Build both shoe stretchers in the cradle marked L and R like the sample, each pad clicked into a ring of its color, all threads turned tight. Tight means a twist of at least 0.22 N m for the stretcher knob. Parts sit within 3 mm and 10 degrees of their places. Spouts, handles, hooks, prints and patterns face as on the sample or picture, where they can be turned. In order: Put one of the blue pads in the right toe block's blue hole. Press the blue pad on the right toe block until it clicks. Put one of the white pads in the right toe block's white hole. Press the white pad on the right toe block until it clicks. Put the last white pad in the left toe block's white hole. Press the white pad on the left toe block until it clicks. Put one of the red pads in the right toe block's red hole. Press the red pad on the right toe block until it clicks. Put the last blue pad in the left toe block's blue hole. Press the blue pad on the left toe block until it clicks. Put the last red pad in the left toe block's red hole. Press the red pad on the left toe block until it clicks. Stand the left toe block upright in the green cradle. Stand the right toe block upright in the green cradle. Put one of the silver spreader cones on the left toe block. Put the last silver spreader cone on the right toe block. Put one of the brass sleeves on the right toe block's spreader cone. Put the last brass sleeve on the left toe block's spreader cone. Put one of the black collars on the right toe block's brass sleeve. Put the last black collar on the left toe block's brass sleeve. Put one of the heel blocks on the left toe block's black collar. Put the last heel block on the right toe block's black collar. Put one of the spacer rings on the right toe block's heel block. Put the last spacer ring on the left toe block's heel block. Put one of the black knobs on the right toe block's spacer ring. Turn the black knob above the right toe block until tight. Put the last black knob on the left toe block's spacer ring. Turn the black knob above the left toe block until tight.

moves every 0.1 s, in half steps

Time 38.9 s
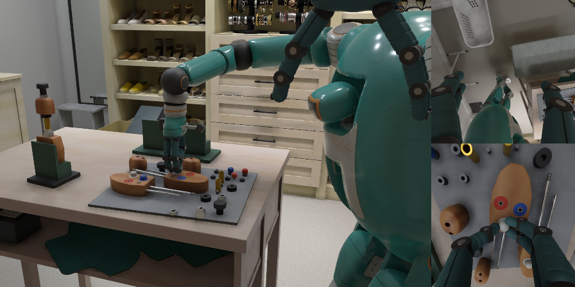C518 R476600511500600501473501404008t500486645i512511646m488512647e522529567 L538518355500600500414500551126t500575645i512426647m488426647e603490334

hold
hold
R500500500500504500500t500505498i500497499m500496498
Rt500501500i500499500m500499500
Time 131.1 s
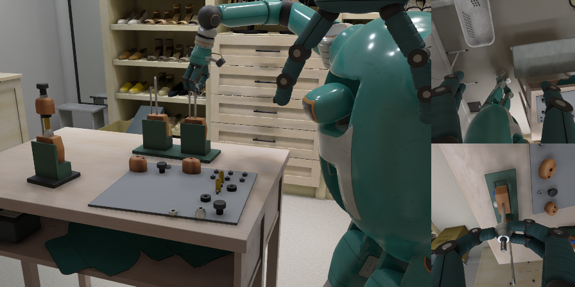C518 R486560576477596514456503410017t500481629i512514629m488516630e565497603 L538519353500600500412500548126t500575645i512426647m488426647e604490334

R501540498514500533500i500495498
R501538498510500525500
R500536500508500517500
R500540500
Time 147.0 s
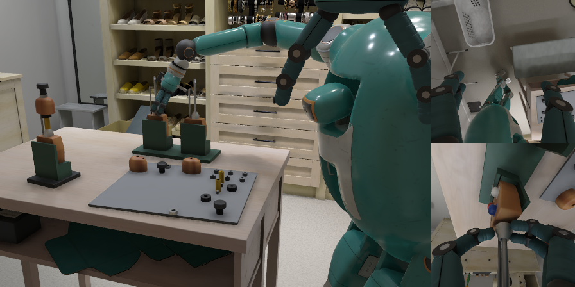C518 R452579588454589499506502400024t500478629i512520630m488519631e551513601 L538519353500600500412500548126t500575645i512426647m488426647e604490334

R498450499t500498500i500506501m500506499
R500434500501498498500t500499500i500503500m500503499
R500434500502500486500i500499500e482480489
R498442499503500474500m500499500e461488477
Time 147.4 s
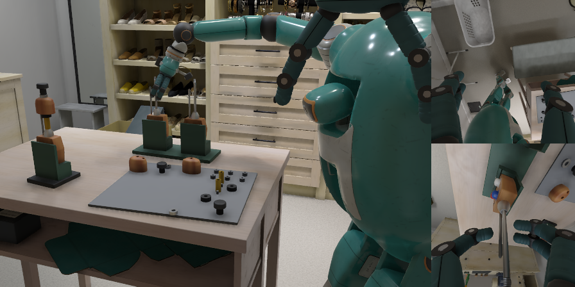C518 R452566588459591499507503400029t500476629i512523630m488523630e551509600 L539519353500600500412500548126t500575645i512426647m488426647e604490334

R496450499503500468500
R496454499503500466500
R498462499504500464500
R500458500504500464500
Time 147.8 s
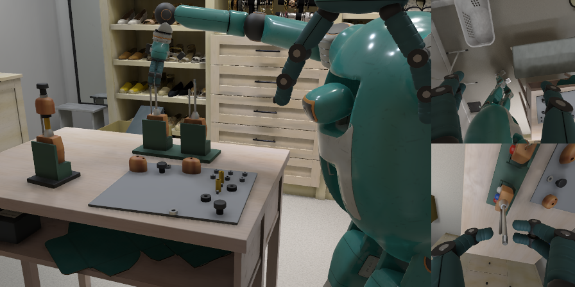C518 R452556588485599501507502400028t500476629i512522630m488522630e537508591 L538519353500600500412500548126t500575645i512426647m488426647e604490334

R500456500503500468500
R500460500502500478500
R500488500501500502500
R501518502499500525500
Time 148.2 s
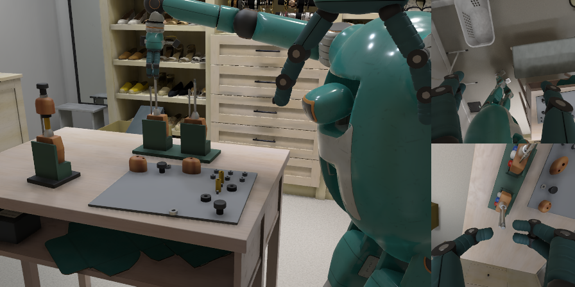C518 R452551588492600501508502400028t500476629i512522630m488522630e529506583 L538519353500600500412500548126t500575645i512426647m488426647e604490334

R505538505497500534500
R502546501496500536500
R501548498496500536500
R501544498497500534500
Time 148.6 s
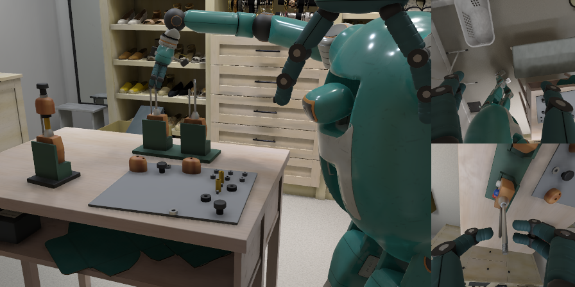C518 R452561588465594500507503400028t500476629i512522630m488522630e544509596 L538519353500600500412500548126t500575645i512426647m488426647e604490334

R502534501497500526500
R502524501497500518500
R500516500499500512500
R500508500
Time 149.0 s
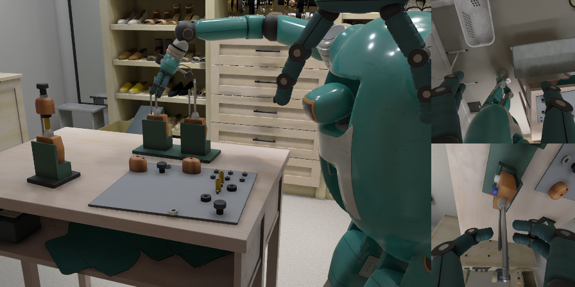C518 R452565588454589499507503400028t500476629i512522630m488522630e552508600 L539519353500600500412500548126t500575645i512426647m488426647e604490334

R500502500499498502500
R500502500
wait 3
Rt500499503i500502503m500502503
Rt500489511i500513511m500513511
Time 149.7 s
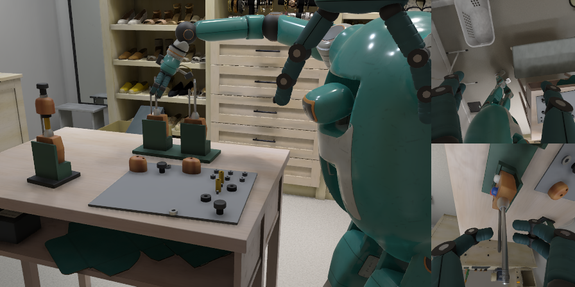C518 R452566588453588498508503400029t500476629i512522630m488522630e553508601 L538519353500600500412500548126t500575645i512426647m488426647e604490334

Rt500471517i500532517m500531517
Rt500458514i500540514m500539514
Rt500462506i500534506m500534506
Rt500476499i500519500
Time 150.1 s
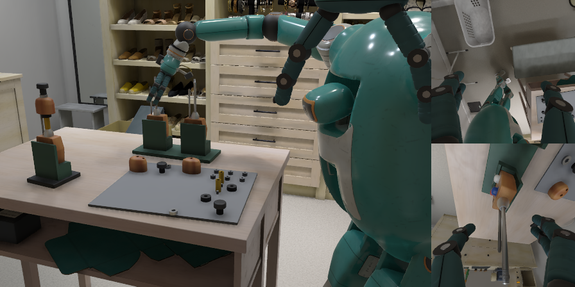C518 R452566588453588499508503400109t500436648i512562648m488562649e552508601 L538519353500600500412500548126t500575645i512426647m488426647e604490334

Rt500489498i500512498m500512498
hold
hold
R500488500t500511500i500491500m500492500
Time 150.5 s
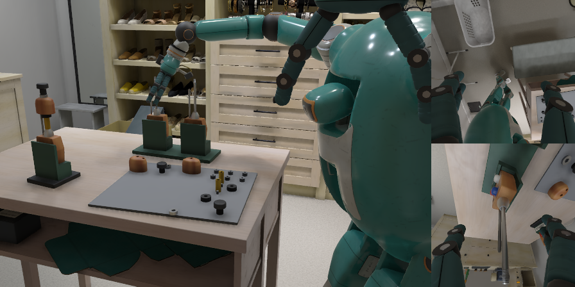C518 R452566588453588498508503400126t500425646i512574647m488573647e552508601 L538519353500600500412500548126t500575645i512426647m488426647e604490334

R500472500501500498500t500512500i500488500m500488500
R499450502500502494500t500511500i500489500m500489500
R502434501500502492500t500508499i500490499m500490499e490480491
R513428491500500492500t500506499i500489499m500490499
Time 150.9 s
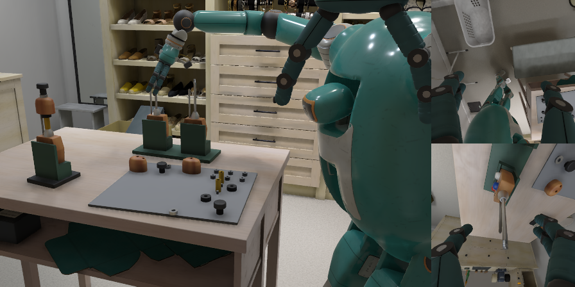C518 R452556588457590499507502400104t500439646i512560647m488560647e551506600 L538519353500600500412500548126t500575645i512426647m488426647e604490334

R526432482500500492500t500506500i500489500m500489500
R546448467500500492500t500506500i500488500m500488500
R565464451501500490500t500507500i500487500m500488500
R571482437501500490500t500508500i500488500m500488500
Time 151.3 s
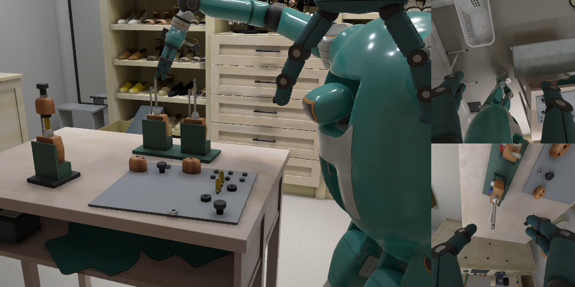C518 R462544581462593499507502400082t500446646i512545647m488545647e555500600 L538519353500600500412500548126t500575645i512426647m488426647e604490334

R571498430501500490500t500508500i500488500m500488500
R568512425501500488500t500509500i500488500m500488500
R563522422499500487500t500509500i500488500m500488500
R557530420499500489500t500509500i500488500m500488500
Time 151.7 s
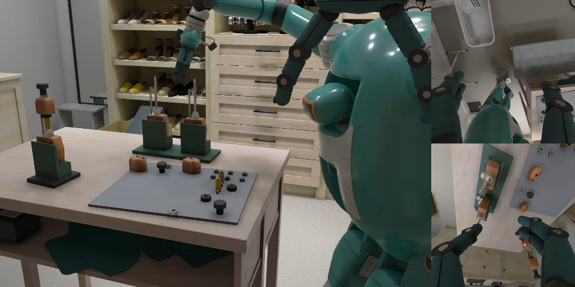C518 R476545564469595500507502400058t500457646i512531647m488532647e558498601 L538519353500600500412500548126t500575645i512426647m488426647e604490334

R553536419499500489500t500511500i500488500m500488500
R547542418501500488500t500512500i500494500m500493500
R543546418501498488500t500512500i500495500m500495500e459514485
R539550417499498487500t500512500i500496500m500496500
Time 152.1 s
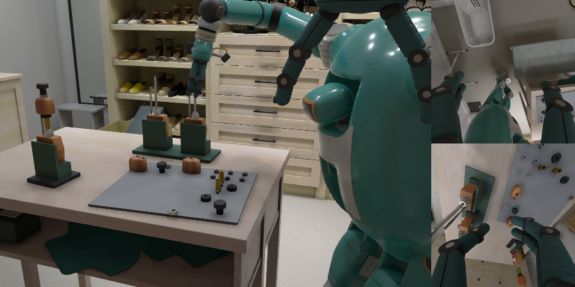C518 R487554546477597500507502400034t500470646i512521647m488521647e552501599 L538519353500600500412500548126t500575645i512426647m488426647e604490334

R535552418499500489500t500503500i500499500m500498500
R532558420501500490500t500505498i500494498m500493498
R530560421501500490500t500504500i500499500m500499500
R527564422499500487500t500506499i500497499m500497499
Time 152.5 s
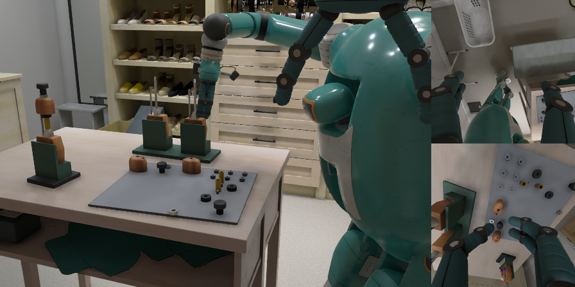C518 R494567528485599501508502400022t500477645i512517646m488516646e539509593 L538519353500600500412500548126t500575645i512426647m488426647e604490334

R527566424499500487500t500511497i500493498m500493498
R524568426501500490500t500502500i500501500m500501500
R524570428501500490500t500503499i500498500m500498500
R524570434501500490500t500497502i500504502m500505502
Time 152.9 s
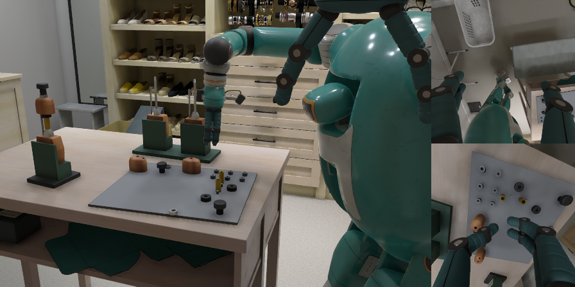C518 R500582511493600501508501400014t500483644i512515645m488515645e526520581 L538519353500600500412500548126t500575645i512426647m488426647e604490334

R522568442500500492500
R518554455500500494500e476534460
R515538469499500496500
R509522482499500498500
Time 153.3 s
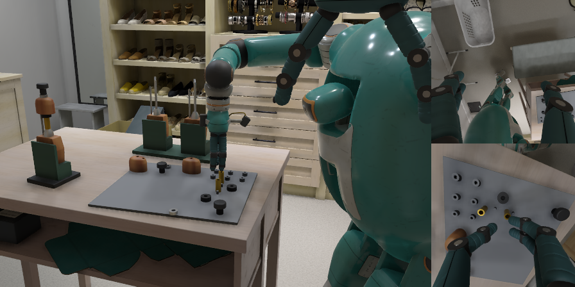C518 R504594500498600501508501400019t500481645i512517647m488518647e519528572 L538519353500600500412500548126t500575645i512426647m488426647e604490334

R504512493
R501504498
R501502498
hold
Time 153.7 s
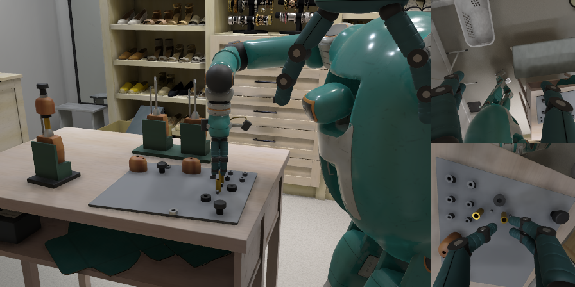C518 R505596499499600501508501400019t500481645i512517647m488518647e519530571 L538519353500600500412500548126t500575645i512426647m488426647e604490334

hold
hold
R499510502501500498500
R502522501
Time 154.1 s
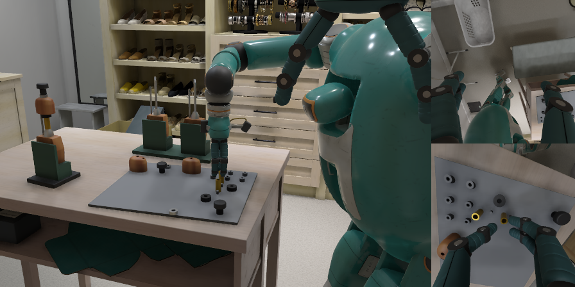C518 R505598499500600501508501400019t500481645i512517647m488518647e519530571 L538519353500600500412500548126t500575645i512426647m488426647e604490334

R502530501
R500530500
R500526500
R500518500
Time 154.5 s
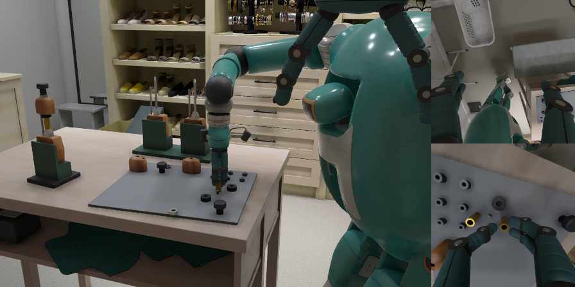C518 R505603499500600501508501400019t500481645i512517647m488518647e520534571 L538519353500600500412500548126t500575645i512426647m488426647e604490334

hold
R500502500
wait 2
Rt500505500i500495500m500494500
hold
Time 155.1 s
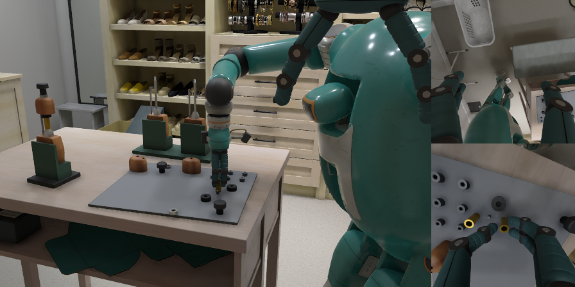C518 R505604499500600501508501400015t500483646i512515647m488516647e520534571 L538519353500600500412500548126t500575645i512426647m488426647e604490334

Rt500505500i500494500m500494500
Rt500505500i500494500m500494500
Rt500505500i500494500m500494500
Rt500500499i500494500m500499500
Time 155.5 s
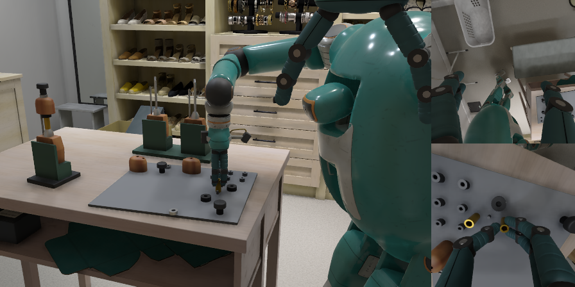C518 R505604499500600501508501400006t500487646i512510648m488510648e520534571 L538519353500600500412500548126t500575645i512426647m488426647e604490334

Rt500504498i500497498m500497498
Rt500508496i500494496m500494496
Ri500496497
Rm500494498
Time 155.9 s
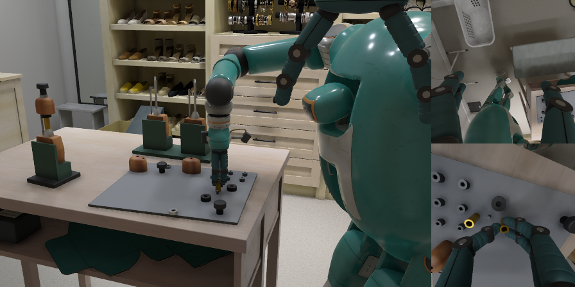C518 R505604499500600501508501400004t500488645i512508646m488510646e520534571 L538519353500600500412500548126t500575645i512426647m488426647e604490334

hold
hold
R501490498
R498476499501502498500
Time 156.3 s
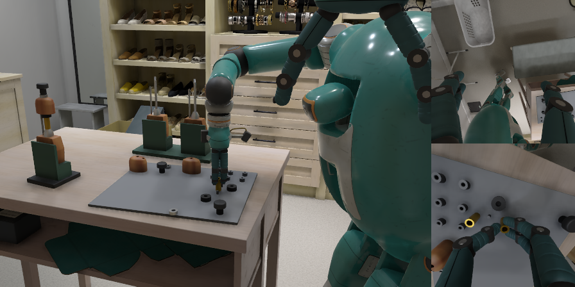C518 R505603499500600501507501400003t500488645i512508646m488510647e520534571 L538519353500600500412500548126t500575645i512426647m488426647e604490334

R494454507t500507497m500493497
R487438517500500500500
R478430535t500508497i500496499m500492497
R467428551
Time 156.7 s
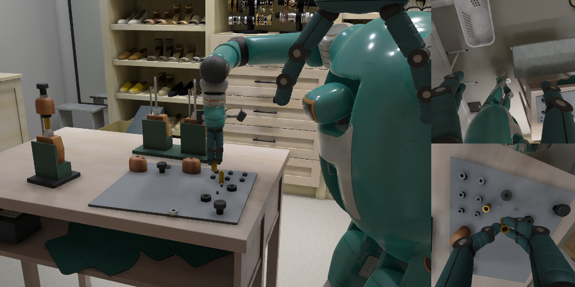C518 R502591503500600501507501400003t500489645i512508646m488510647e521527574 L538519353500600500412500548126t500575645i512426647m488426647e604490334

R461432560
R457436565i500495498
R456440569
R454444570t500508497m500491496
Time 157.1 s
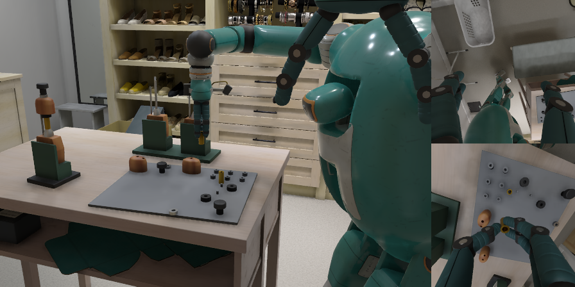C518 R492575520501600501507501400003t500489645i512508646m488510647e527517583 L538519353500600500412500548126t500575645i512426647m488426647e604490334

R453446572
R453446574t500509497i500495498m500490496e527466524
R452448576t500509496i500494498e524468519
R451452574
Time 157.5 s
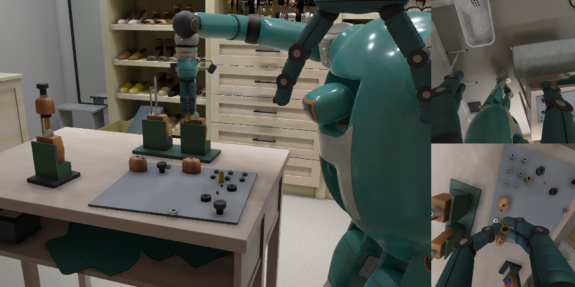C518 R482563537501600501507501400002t500489645i512508646m488510647e533510588 L538519353500600500412500548126t500575645i512426647m488426647e604490334

R450452576
R450454576
R450452576
R450454577
